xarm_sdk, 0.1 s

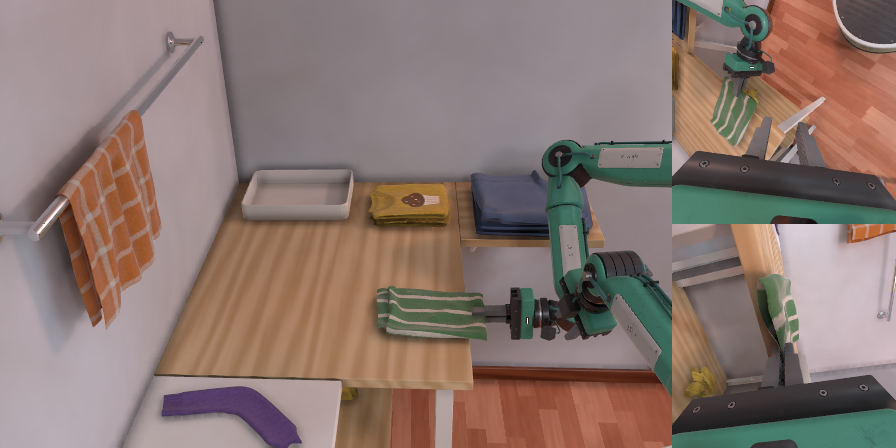R 627 -159 783, 100 -2 -5, 5 -1 100, 3. L 489 83 954, 17 -48 -86, -27 82 -51, 33. Base. Camera 759 1150 1807, 11 -85 -51, -99 -10 -6
right.set_servo_cartesian([626.6, -159.3, 782.8, 92.6, -0.6, 88.8])
right.set_gripper_position(27)
left.set_servo_cartesian([489.2, 83.0, 953.7, -149.6, 0.5, -161.2])
left.set_gripper_position(254)
base.move(0.0, 0.0, 0.0)

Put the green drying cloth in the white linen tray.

right.set_servo_cartesian([627.5, -159.2, 790.9, 93.1, -0.4, 88.8])
right.set_gripper_position(0)
left.set_servo_cartesian([489.0, 83.0, 953.7, -149.5, 0.5, -161.2])
